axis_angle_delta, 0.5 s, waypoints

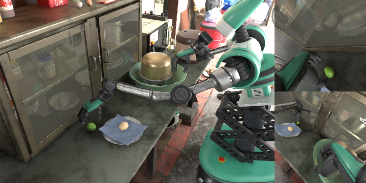R 427 133 229, 1 19 -98, 96 27 6, 34, tips 15 22 124, 21 72 125, 4 72 125, -13 72 122, -27 74 109. L 727 602 85, 5 7 -100, -70 -71 -8, 67, tips 15 -6 125, 21 -88 126, 4 -88 126, -13 -88 122, -28 -90 109. Camera 68 1288 841, 41 -73 -54, -87 -49 0

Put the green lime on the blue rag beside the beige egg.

right position: 0.0 0.0 0.0; gripper: 3.5; thumb: 0.0 0.0 0.0; index: 0.0 0.0 0.0; middle: 0.0 0.0 0.0; little: 0.0 0.0 0.0
left position: 0.8 0.2 -3.4; rotation: 0.35 -0.05 0.94 3.3; gripper: 7.3; thumb: 0.0 0.3 0.0; index: 0.0 -0.3 0.0; middle: 0.0 -0.3 0.0; ring: 0.0 -0.3 0.0; little: 0.0 -0.3 -0.1
